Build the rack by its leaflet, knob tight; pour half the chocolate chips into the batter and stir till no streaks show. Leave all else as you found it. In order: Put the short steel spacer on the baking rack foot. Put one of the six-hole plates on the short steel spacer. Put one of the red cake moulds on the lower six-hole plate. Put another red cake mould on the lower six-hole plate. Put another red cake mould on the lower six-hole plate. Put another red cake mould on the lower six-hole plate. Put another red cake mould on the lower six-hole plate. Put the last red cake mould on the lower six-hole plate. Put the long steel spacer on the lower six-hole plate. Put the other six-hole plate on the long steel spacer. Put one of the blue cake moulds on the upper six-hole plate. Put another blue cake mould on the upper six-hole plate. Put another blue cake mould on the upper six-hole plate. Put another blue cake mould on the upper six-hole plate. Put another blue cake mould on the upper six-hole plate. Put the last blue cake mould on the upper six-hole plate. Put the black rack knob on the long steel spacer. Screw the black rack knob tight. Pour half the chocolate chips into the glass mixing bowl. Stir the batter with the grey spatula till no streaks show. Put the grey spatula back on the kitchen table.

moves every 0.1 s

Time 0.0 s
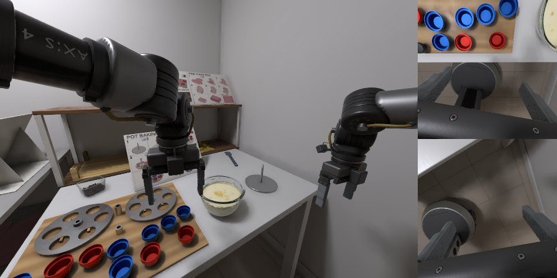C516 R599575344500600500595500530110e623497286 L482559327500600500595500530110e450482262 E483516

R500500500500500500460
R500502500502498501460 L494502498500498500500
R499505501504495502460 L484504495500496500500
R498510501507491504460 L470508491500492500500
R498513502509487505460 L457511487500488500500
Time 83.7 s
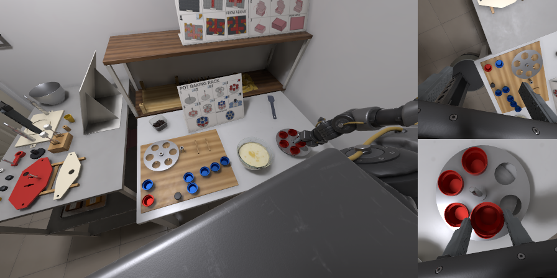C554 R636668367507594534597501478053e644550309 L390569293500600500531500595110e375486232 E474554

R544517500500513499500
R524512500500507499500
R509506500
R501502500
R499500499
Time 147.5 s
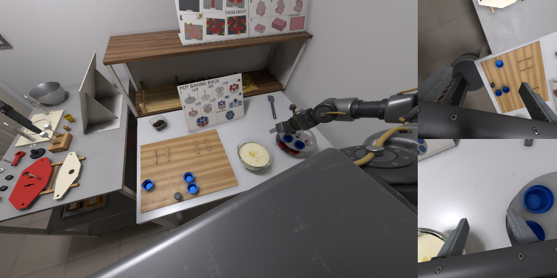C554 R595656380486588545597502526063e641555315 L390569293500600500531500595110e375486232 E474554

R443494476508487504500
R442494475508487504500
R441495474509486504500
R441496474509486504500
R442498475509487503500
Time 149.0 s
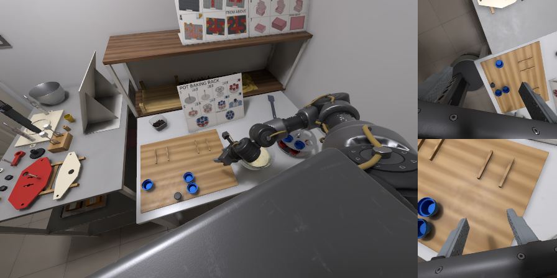C554 R512660340458584534560497580063e601584344 L390569293500600500531500595110e375485232 E474554

R448515473495488492500
R447515472495487492500e410505523
R447515472494487492500e414503514
R448514472494488492500e419503506
R451514473495489493500e429505499
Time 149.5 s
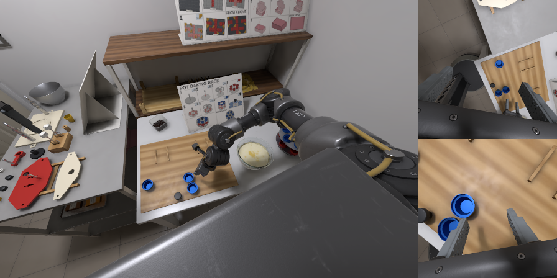C554 R487667327463591518541498591063e561587353 L391569293500600500531500595110e376486232 E474554

R461515479496491495500
R475515486497494496500
R489511493498497498500
hold
hold
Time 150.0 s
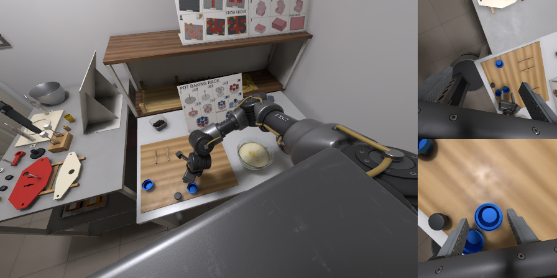C554 R476673320467594511532500595063e546590351 L391569293500600500531500595110e376486232 E474554

hold
hold
R500507500
R500515501
R501520501
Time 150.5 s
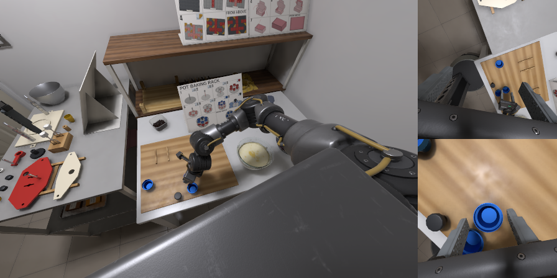C554 R476675321467594511533500595063e547592350 L391569293500600500531500595110e376486232 E474554

R501517500
R500511500
hold
hold
hold
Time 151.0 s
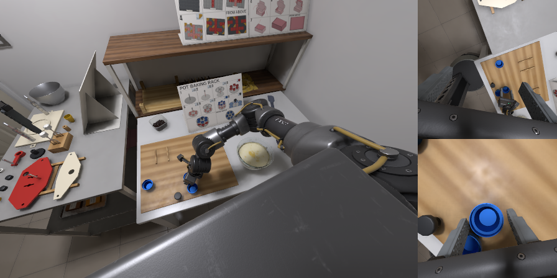C554 R476680321467594511533500595063e548595349 L391569293500600500531500595110e376486232 E474554

hold
R501500500501500500477
hold
hold
hold
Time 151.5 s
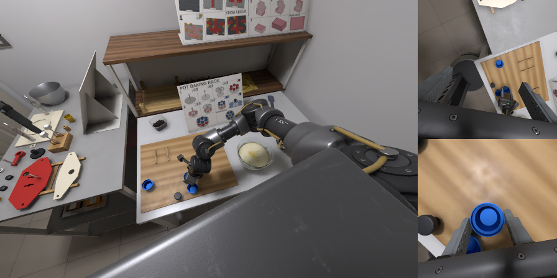C554 R476680321467594512533499595053e548595349 L390569293500600500531500595110e375486232 E474554

R500493500
R500481500e496487507
R501463501e492475512
R503446501e489461518
R514438507500503500500e496453519
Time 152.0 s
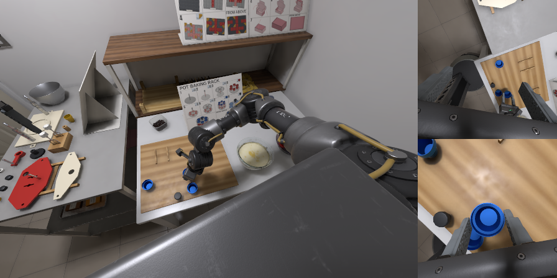C554 R477664321466593512533500595053e545587353 L390569293500600500531500595110e375486232 E474554

R531441515500508500500e512448520
R549457524500514499500e531449520
R562476530499518499500e551461513
R569491533499520499500e568478505
R572498533500520500500e580489496
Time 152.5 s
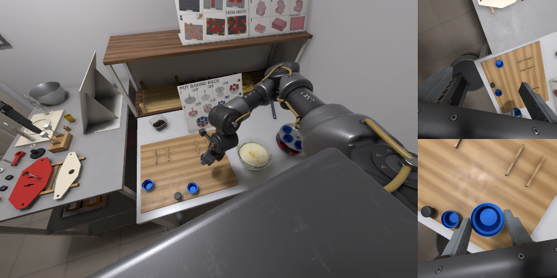C554 R502650334471594519556500583053e563567360 L390569293500600500531500595110e376486232 E474554

R571499533500520500500
R570500532500520500500
R571500530500520500500
R572500529501520500500
R574500527501520500500
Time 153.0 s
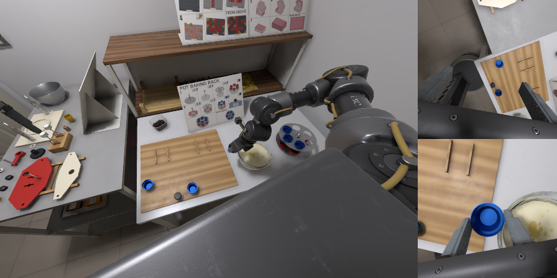C554 R537650349478593528580500560053e604564349 L390569293500600500531500595110e375486232 E474554

R575500525500520500500
R575500522500520500500
R574500520500519500500
R575500518500519500500
R576500516500520500500
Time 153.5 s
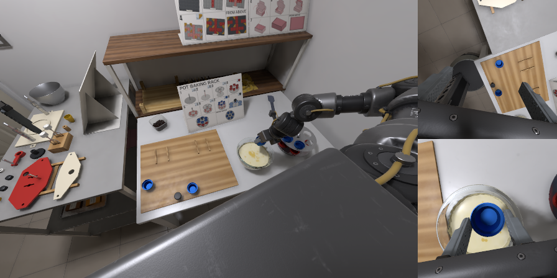C554 R573650359489594533595501531053e634557325 L390569293500600500531500595110e375486232 E474554

R577500513500520499500
R576499511501520499500
R576500508501519500500
R577500507500519500500e518488463
R578500506500520500500e514490468
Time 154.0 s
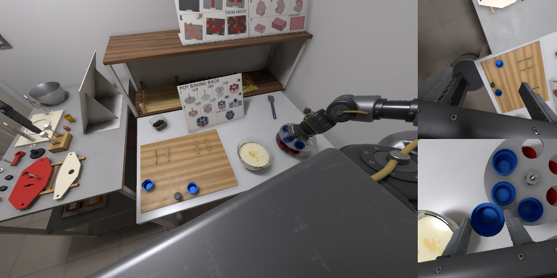C554 R611649364500594535600500499053e646549305 L390569293500600500531500595110e375485232 E474554

R576499507500520500500e510493474
R575502506500520500500e507495483
R572506505500519499500e503497490
R558513504500516499500e500500499
R535520502e498504508
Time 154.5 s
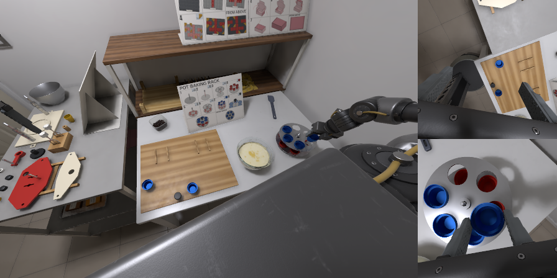C554 R643653367511594534595500469053e649547297 L390569293500600500531500595110e375486232 E474554

R514520502e496505510
R503513501
hold
R499500499
hold
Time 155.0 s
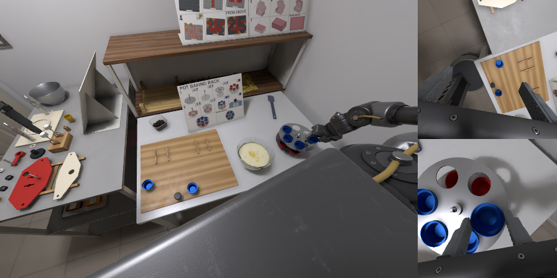C554 R645657367511594534595500468053e648549300 L390569293500600500531500595110e375486232 E474554

hold
hold
R499508500
R499516500
R499521500
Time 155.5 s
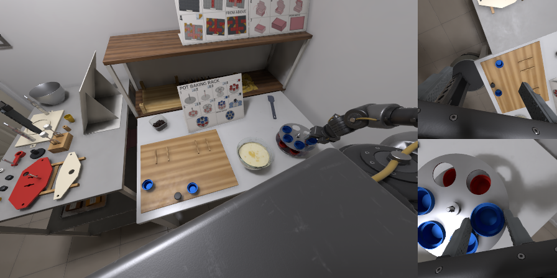C554 R645661367511594533595500469053e647550302 L390569293500600500531500595110e375486232 E474554

R500519500
R500512500
hold
hold
hold
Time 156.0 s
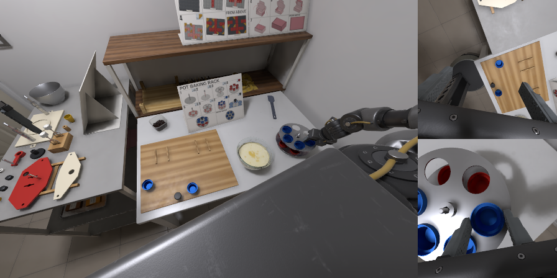C554 R645665367511594534595500468053e646551306 L390569293500600500531500595110e375486232 E474554

R500500500500500500510
R500500500
hold
hold
hold
hold
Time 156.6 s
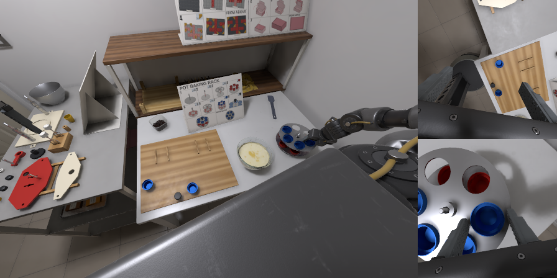C554 R645665367511594534595500468063e646551306 L390569293500600500531500595110e375486232 E474554

R499494500
R497483499
R482476497500495500500
R459477493500486500500
R437482490500478500500
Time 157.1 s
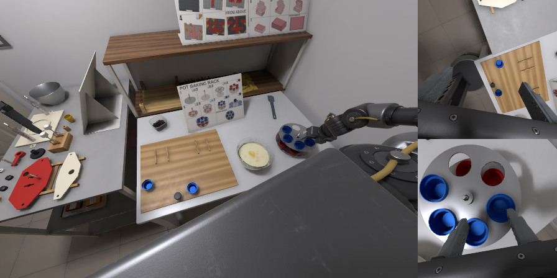C554 R635657366507594535598500479063e648549301 L390569293500600500531500595110e375486233 E474554

R428485489500475500500
R425486489500474500500
R426486489500475501500
R425486488500475501500
R425487486499474500500
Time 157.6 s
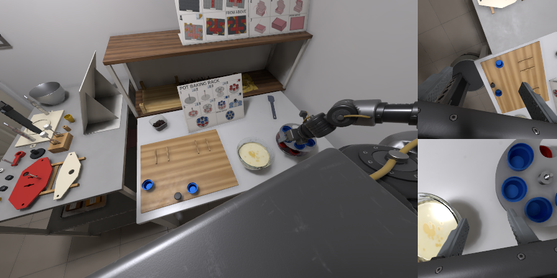C554 R599650360492593535598500522063e646549304 L390569293500600500531500595110e375486232 E474554

R425489485499474500500
R426492483500474500500
R426495481500474501500
R426499478500473501500e471515544
R428502476499474500500e463517550
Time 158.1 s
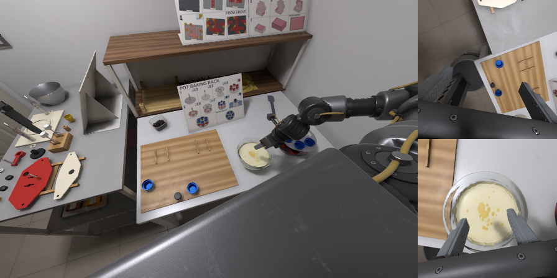C554 R563648350478593528579500562063e637556320 L390569293500600500531500595110e375486232 E474554

R428504474500474500500e455518552
R429508471499474500500e448522551
R430512469500474500500e440524549
R432515467500474500500
R434517465500475500500
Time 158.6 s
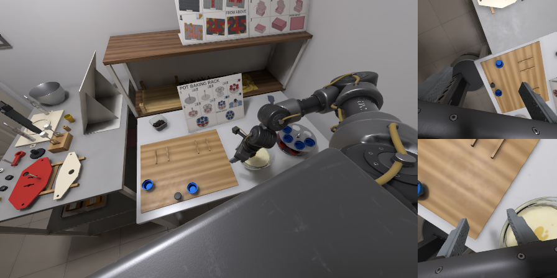C554 R530653335469594516545499589063e611566345 L391569293500600500531500595110e375486232 E474554

R436519465500476500500
R437521464500475500500
R438522463500475501500e427528515
R439522463499476501500e428526508
R439522463499476500500
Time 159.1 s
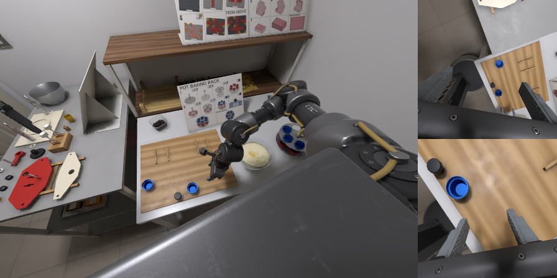C554 R500663318465594502506500600063e575580355 L390569293500600500531500595110e375485232 E474554

R441521464500477500500
R451520470500480500500
R467520478500486500500
R483515489500493501500
R494508496500497501500
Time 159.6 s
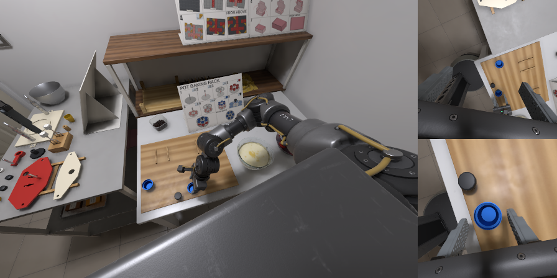C554 R482672307465594493481500598063e552591352 L391569293500600500531500595110e376485232 E474554

hold
R500500500500500500500
hold
hold
R501507500
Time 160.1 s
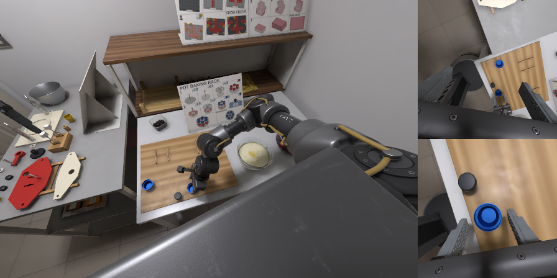C554 R482673307465594493481500598063e552591351 L391569293500600500531500595110e376486232 E474554

R501515500
R501520500
R500518500
R500512500e501505497
hold
